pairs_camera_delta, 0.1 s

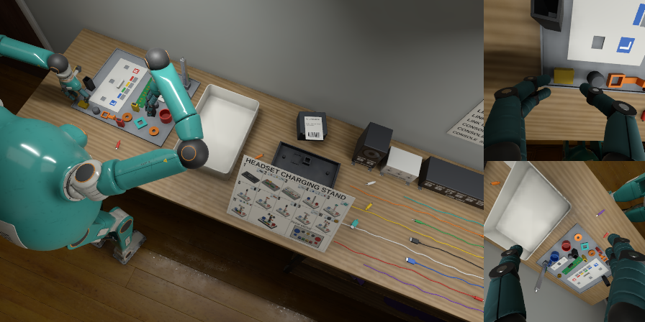R -261 -202 1335, -4 43 90, -92 34 -20, 126, tips 0 -75 146, 12 74 147, -12 74 147. L -709 -276 1649, -4 41 91, 93 36 -12, 44, tips 0 32 145, 12 -29 146, -12 -29 146. Base. Camera 1492, 6 -41 -91

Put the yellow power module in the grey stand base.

R: position x=+0 y=+0 z=+0 thumb thumb_x=+0 thumb_y=+0 thumb_z=+0 index index_x=+0 index_y=+0 index_z=+0 middle middle_x=+0 middle_y=+0 middle_z=+0 | L: position x=-1 y=+6 z=+11 rotation rx=-0.2 ry=+0.4 rz=+1.0 grip=+4 thumb thumb_x=+0 thumb_y=+0 thumb_z=+1 index index_x=+0 index_y=-4 index_z=+1 middle middle_x=+0 middle_y=-4 middle_z=+1
